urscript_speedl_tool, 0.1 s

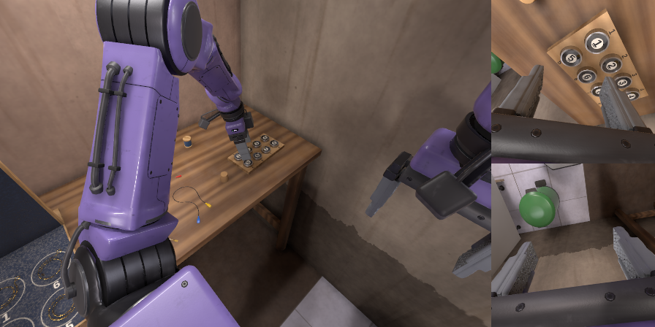R 211 263 144, 0 100 0, -67 0 74, 94. L 0 485 555, 27 96 0, 0 0 100, 70. Camera 1387, 0 71 71, 100 0 0

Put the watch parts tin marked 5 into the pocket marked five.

speedl(in_tool([0.000, 0.000, 0.000, 0.00, 0.00, 0.00]), a=5) # right
rq_move(0) # right
speedl(in_tool([0.062, 0.039, -0.158, -0.02, 0.00, 0.00]), a=5) # left
rq_move(65) # left
